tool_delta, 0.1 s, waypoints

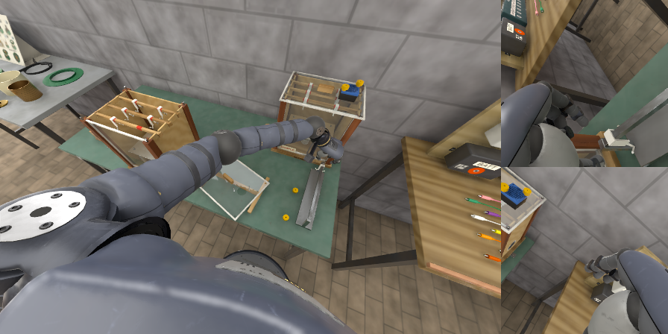R 491 145 219, 0 100 0, 36 0 93, 96, tips 15 -12 123, 21 106 124, 4 106 125, -13 107 122, -28 104 102. L 324 580 421, 12 95 28, -93 0 37, 24, tips 15 -19 124, 15 -73 126, 7 -43 75, -10 -40 66, -21 -39 60. Base. Head 21 56. Camera 1419, 0 83 55, 100 0 0

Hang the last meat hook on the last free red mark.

R500500500t500500500 L517501517499500497491t500495500i500508500m500500500r500500499l500500500 B500500500 E499500
